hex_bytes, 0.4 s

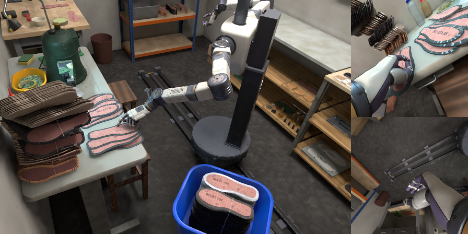R 292 821 2208, -72 31 62, 24 95 -20, 21, tips 15 28 124, 21 65 126, 4 65 126, -13 65 122, -27 67 109. L -178 961 1028, -28 95 -14, 84 31 45, 0, tips 33 -78 94, 28 -110 121, 5 -40 64, -10 -38 59, -22 -37 54. Base. Camera 1706, 4 65 76, 100 -6 0

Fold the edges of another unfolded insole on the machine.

800800800800800800C6480080080080080080080080080080080080080080080089597677E80C7F77F9FFF800800800803811807800800800800800800800800800800800800
